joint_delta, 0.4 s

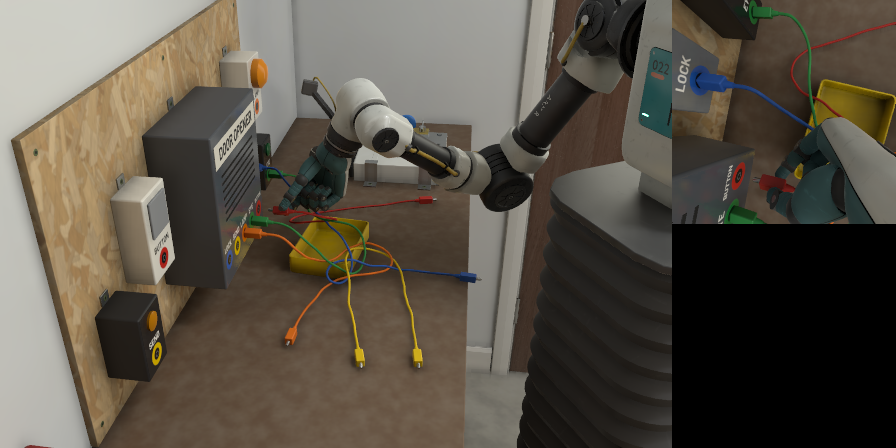R joints 13 22 115 9 -102 150, 495 -374 125, 80 16 -57, -38 -60 -70, 1, tips 16 36 124, 16 60 125, 7 44 64, -10 43 57, -21 41 52. Torso joints 388. Base. Camera 792 683 700, -30 -82 -49, -93 35 -2

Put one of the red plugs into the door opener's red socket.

R530439466398495525499t501505499i501494498m500500500r500500500l500500500 B500500500
